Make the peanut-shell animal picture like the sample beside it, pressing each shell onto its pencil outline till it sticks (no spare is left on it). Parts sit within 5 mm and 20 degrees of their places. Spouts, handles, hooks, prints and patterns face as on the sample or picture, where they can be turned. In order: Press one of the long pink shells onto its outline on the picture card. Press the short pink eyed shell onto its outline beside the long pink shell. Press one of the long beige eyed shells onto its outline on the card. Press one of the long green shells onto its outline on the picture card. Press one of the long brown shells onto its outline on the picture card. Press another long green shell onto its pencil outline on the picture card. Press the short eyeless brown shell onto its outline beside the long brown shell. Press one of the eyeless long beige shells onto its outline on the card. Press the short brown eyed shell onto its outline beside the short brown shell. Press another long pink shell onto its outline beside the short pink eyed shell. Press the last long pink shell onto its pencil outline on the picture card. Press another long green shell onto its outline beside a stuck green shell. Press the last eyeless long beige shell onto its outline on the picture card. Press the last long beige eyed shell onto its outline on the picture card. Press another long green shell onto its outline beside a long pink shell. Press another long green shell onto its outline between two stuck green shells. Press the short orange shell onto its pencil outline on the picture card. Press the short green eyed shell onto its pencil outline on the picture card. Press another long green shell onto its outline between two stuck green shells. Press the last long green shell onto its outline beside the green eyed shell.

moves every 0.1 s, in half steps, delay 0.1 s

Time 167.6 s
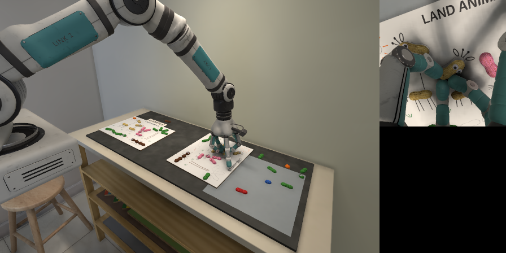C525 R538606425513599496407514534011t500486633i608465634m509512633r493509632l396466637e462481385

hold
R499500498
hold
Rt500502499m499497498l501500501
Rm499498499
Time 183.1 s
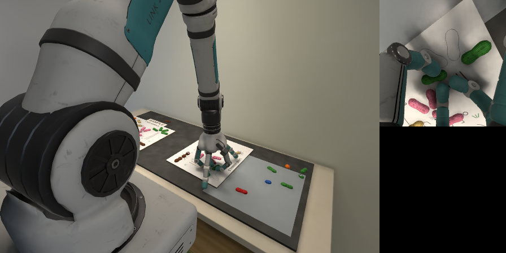C525 R523607396511599492422514561019t500482633i611464631m510514632r489514633l390464632e492459350

R501492497
R499488498i501500499
R505486497i504499497
R519488497i504499496
R526492497i502499498
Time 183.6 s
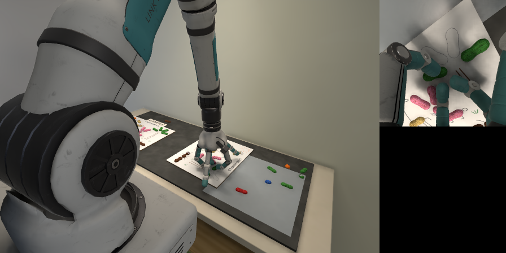C525 R524604396511599492422514561020t500482633i612464630m510514633r489514633l388463630e492458349

R526496497
R519500497
hold
hold
hold
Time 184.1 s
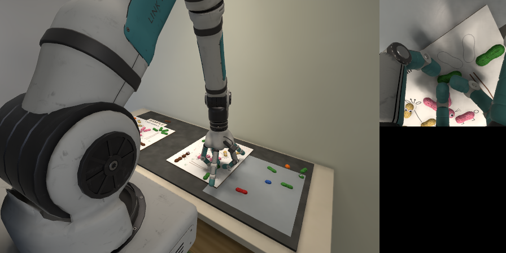C525 R529604395511599492422514561020t500482633i613463629m510514633r489514633l388463630e494459349

R501500497
R501504497
R501508497
R502508499
R502508499
R501508497m500501501
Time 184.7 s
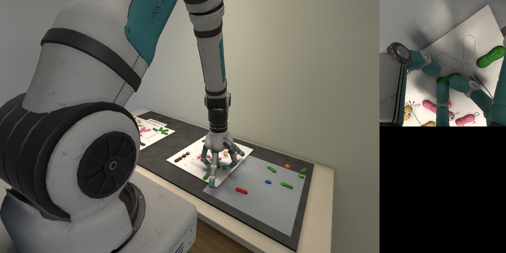C525 R529605396511599492422514561019t500482633i613463629m510513632r490514632l388463630e494460350

R501508497m500502502
Rm500503502r499502502
Rm500504503
Rr499503503
R503504496m500504504
R503496496m500505504r499504503
R504486495m500505505r499504504
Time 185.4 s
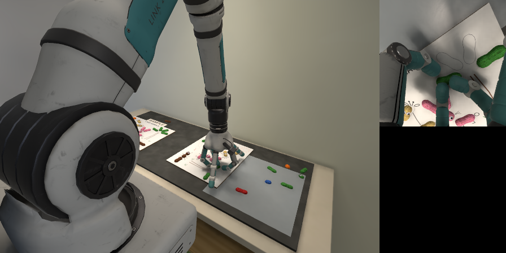C525 R529605396511599492422513561019t500482633i613463629m510513631r490513631l388463630e494459349

R517476498500504500500
R534468500501508502500m501501501r499500500
R566474500502516504500m500498498r500498498
R597484502502522504500
R614492504504526503500m500498498
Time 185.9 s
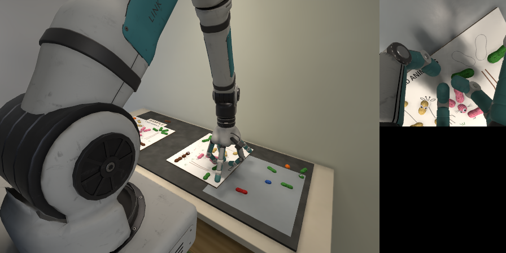C525 R539600396508599492427512568022t500482633i613463629m511516634r489515633l388463630e500460347

R617496505504528503500
R617498505504528503500
R617498505505526502500
R617498502505526502500
R617498502505526502500
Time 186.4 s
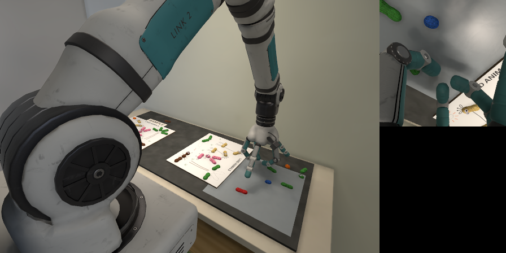C525 R571599397503600494446507584021t500482633i613463629m511515633r489515633l388463630e516471347

R617498505505526502500
R617500505507526501500
R614508504507526501500
R604514502505526502500
R576520502504518500500
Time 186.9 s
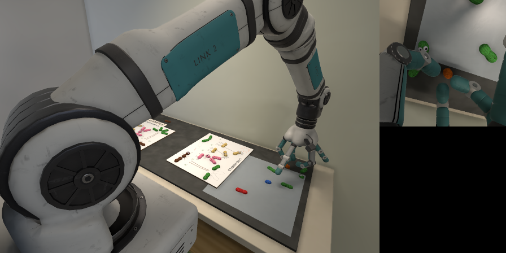C525 R602601399500600498469501595021t500482633i613463629m511515633r489515633l388463630e532491346

R547522502504510498500
R522514502501506497500
hold
hold
hold
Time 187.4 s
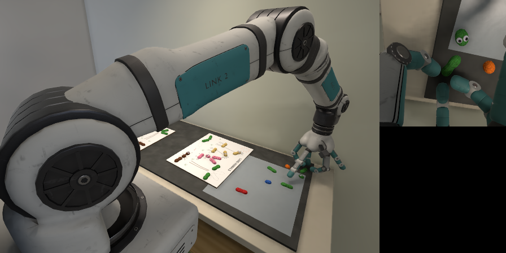C525 R611605399500600499476500597021t500482633i613463629m511515633r489515633l388463630e536498347

hold
hold
hold
R497498499
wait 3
R499500503
R499504507
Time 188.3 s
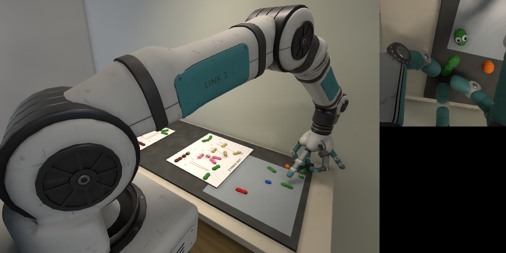C525 R611605400500600500476500597021t500482633i613463629m511515633r489515633l388463630e536498347

R499508507
R501508506
R500510504
R498512501502502499500
R500510500
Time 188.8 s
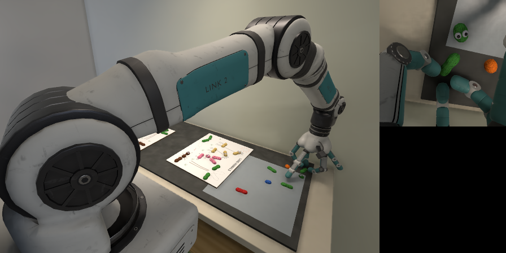C525 R612608401500600500477500597021t500482633i613463629m511515633r489515633l388463630e536501348

R499506498500500500500
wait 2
Rt500502500m499499500r501499500
Rt500505500m497496500r503496500
hold
Rt500502500m499498500r502498500
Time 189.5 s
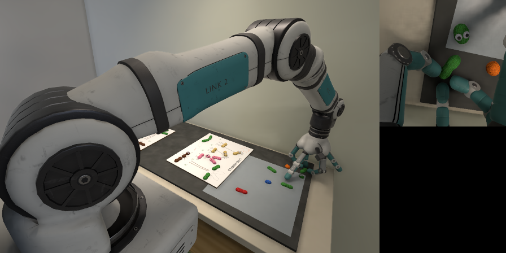C525 R612609402500600500477500597016t500485633i613463629m509513633r490513633l388463630e536502348

Rt500502499i499501501m499498499r501499499l501501501
Ri497501503l503501503
Ri497501503r501499499l504501504
Ri496501503l504501504
Rl502501502
hold
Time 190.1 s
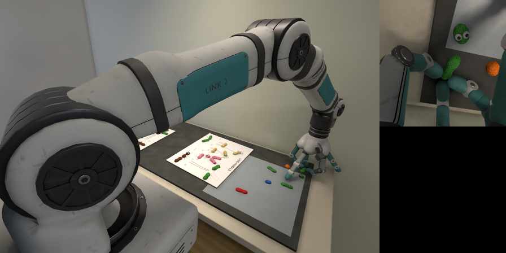C525 R612609401500600500477500597012t500486633i609465633m509512633r492511632l391465633e536502348

Ri496501503
R499498498
R499490498
R496480497
R485464497500504500500
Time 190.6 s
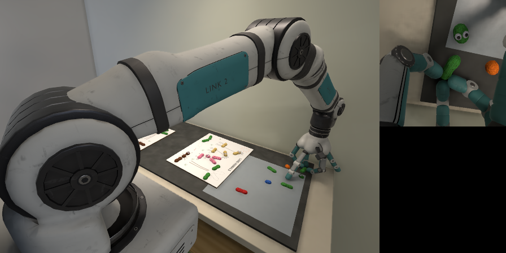C525 R611607401500600500477500597012t500486633i605466636m509512633r492511632l392465634e536501348

R465454494500510500500
R432460489497520499500
R405474484497528499500
R390486483497532499500
R386494480496532500500
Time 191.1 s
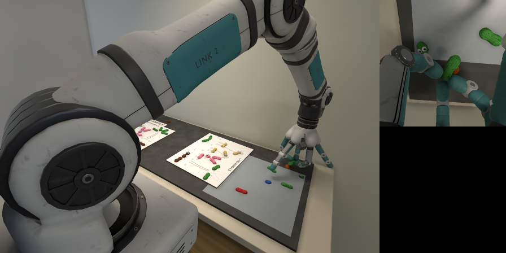C525 R592599399501600498496502600012t500486633i605466636m509512633r492511632l392465634e525480346

R383498482495532503500
R385498481496534502500
R386498480496534502500
R385498481495532503500
R385500481495532503500
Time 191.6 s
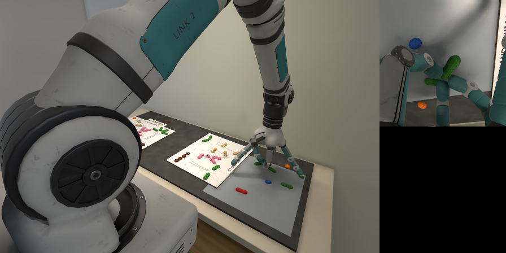C525 R561599394499600494527506596012t500486633i605466636m509512633r492511632l392465634e511465345

R386502480496534502500
R389506481496532502500
R397510483497530504500
R424518487497522504500
R454520491499514503500
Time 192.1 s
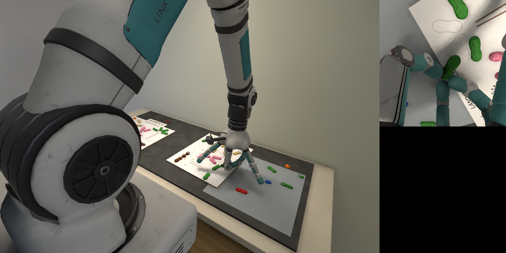C525 R533602390496600492552509585012t500486633i605466636m509512633r492511632l392465634e500458345

R478514494
hold
R501498497
hold
hold
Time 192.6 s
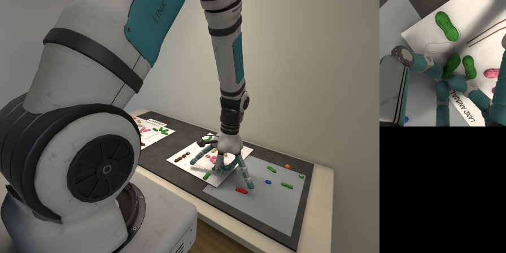C525 R531604390495600492554510583012t500486633i605466636m509512633r492511632l392465634e499459345

hold
hold
R503498496
hold
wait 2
R500506500500506500500
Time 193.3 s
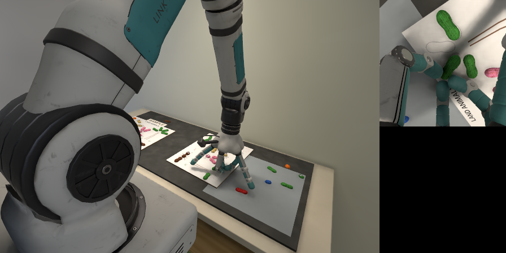C525 R531604389495600492554510583012t500486633i605466636m509512633r492511632l392465634e500459345

R501512502500512500500
R501514502
R502510499
hold
R502502499
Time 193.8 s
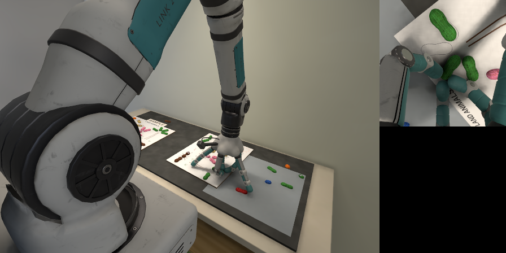C525 R531607390494600492559510580012t500486633i605466636m509512633r492511632l392465634e501461347

hold
hold
R499498498
hold
R499498498500502500500
R501498497t500501500m500499500
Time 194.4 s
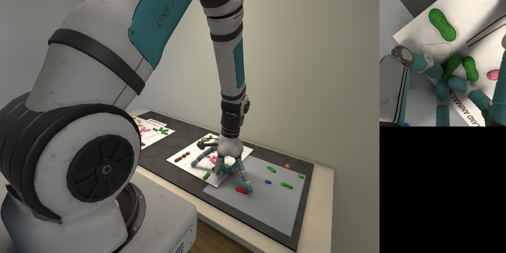C525 R531607390494600492559510580012t500486633i605466636m509512633r492511632l392465634e501461347

Rt500499500m500501500
Rm501501500r499501500
Rt500498500
Rt500496500i503499497m502502500r498503501l498499498
Rt500497500i506498495r498503501l497499497
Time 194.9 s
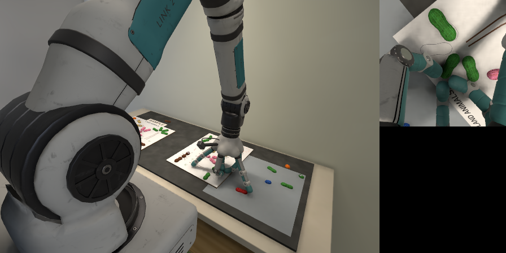C525 R531607390494600492559510580015t500484633i605466636m509513633r492512632l392465633e501461347

Ri507498495r498503501l496499496
Ri506498496
R499496498
R499492498l496498496
R501488497
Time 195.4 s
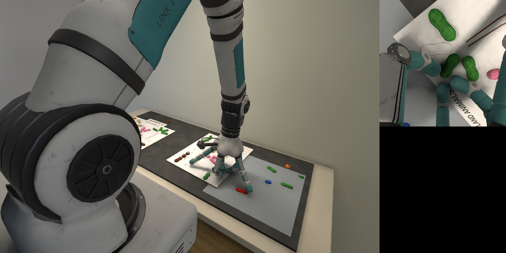C525 R531606390494600492559510580020t500482633i612464630m510515633r490514633l391465633e501461347

R498488496i501500499
R487488493496500502500
R476488490494500506500l496499496
R474492489494500506500i503499497
R478498489i503499497
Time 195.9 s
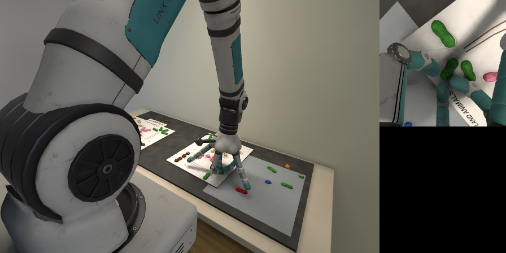C525 R527604389492599489559514579020t500482633i611464631m511515633r490514633l390464631e499459346

R487500493
hold
hold
hold
R499502498
R498506496
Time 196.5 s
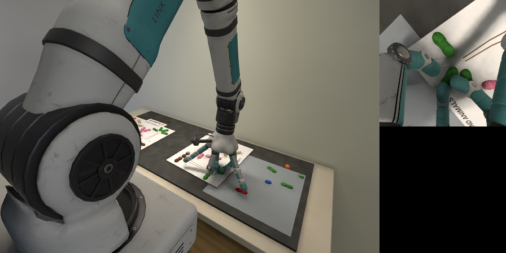C525 R525604388491599488559514579020t500482633i612464630m511515633r490514633l389464631e498459346

R498508496
R501508497
R501508497
R499508498
R498508496r499502502
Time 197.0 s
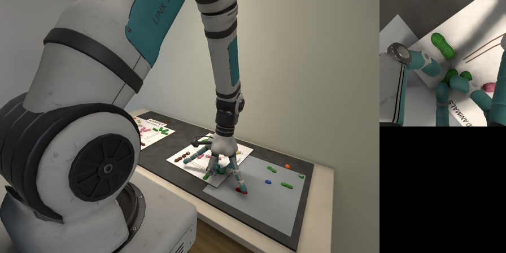C525 R525606388492599489559514580018t500482633i612464630m510513631r490512630l389464631e499460347

Rr499503503
hold
Rm500503502r499504504
Rm500503503r499504505
R497496495r499505505
R500486496m500504503
R514476501500502500500r499505504
R535470506502506499500m500500499r500501501
